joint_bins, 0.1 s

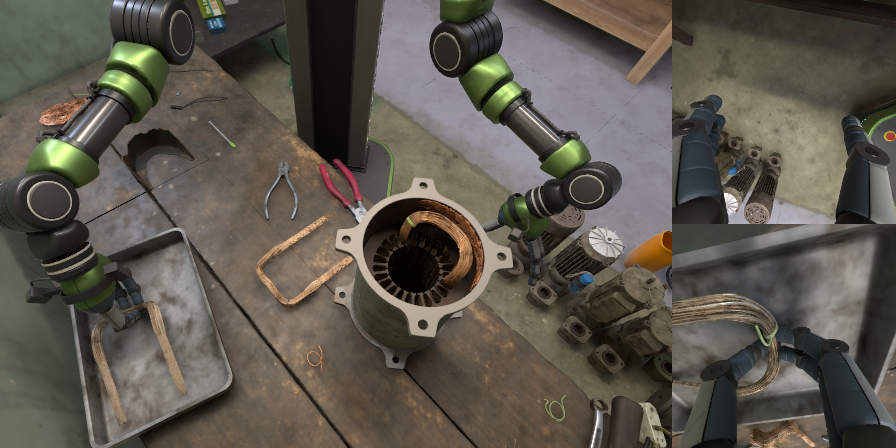R joints 4 31 63 25 -64 141, 699 -213 773, -5 3 -100, -86 -52 3, 2, tips 0 -20 146, 12 -1 142, -12 -1 141. L joints 45 10 74 26 -110 11, 446 458 665, 37 -5 -93, -48 -86 -15, 126, tips 0 75 145, 12 -74 147, -12 -74 147. Torso joints 576. Camera 845 159 1403, -50 -7 -87, -17 99 1

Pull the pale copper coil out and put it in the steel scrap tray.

128 128 129 128 127 129 9 128 127 128 128 130 128 128 130 128 128 128 128 128 128 128 255 128 128 128 128 128 128 128 128 128 128
